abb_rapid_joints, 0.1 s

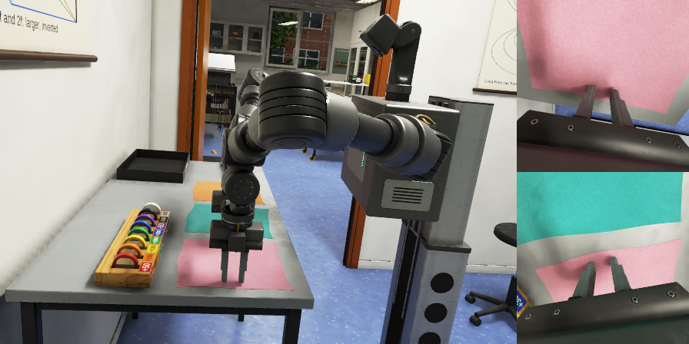R joints 104 -15 -115 86 -62 16 95, 457 84 19, 0 0 -100, -99 -11 0, 26. L joints 109 42 -124 124 -65 0 84, 435 295 19, 0 0 -100, -99 -11 0, 26. Torso joints 687. Base. Camera 406 1113 464, -1 -97 -25, -100 -1 9
T_ROB_R: MoveAbsJ [104.2,-15.2,-114.9,85.7,-62.4,15.6,95.4], vmax, fine, tool0;
T_ROB_R: g_MoveTo 26.0;
T_ROB_L: MoveAbsJ [108.9,41.7,-123.9,123.7,-65.2,0.4,84.1], vmax, fine, tool0;
T_ROB_L: g_MoveTo 26.0;
Set_torso [687.4];
Set_base [0.0,0.0,0.0];

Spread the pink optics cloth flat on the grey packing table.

T_ROB_R: MoveAbsJ [104.1,-15.0,-114.9,85.8,-62.4,15.5,95.3], vmax, fine, tool0;
